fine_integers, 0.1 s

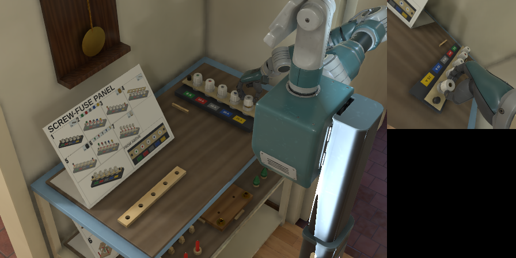R 414 -375 105, 0 0 -100, 99 14 0, 28, tips 15 25 124, 23 68 125, 6 67 125, -10 43 56, -22 41 51. Base. Camera -354 931 1309, 46 -58 -67, -79 -62 0
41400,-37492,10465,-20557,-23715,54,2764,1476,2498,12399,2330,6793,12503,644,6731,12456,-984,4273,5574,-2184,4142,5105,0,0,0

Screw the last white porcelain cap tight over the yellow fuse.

41496,-37492,10422,-23161,-21283,71,1214,1776,4398,11899,2230,5893,12303,644,5931,12256,-1014,4259,5564,-2135,4103,5083,7,-5,1
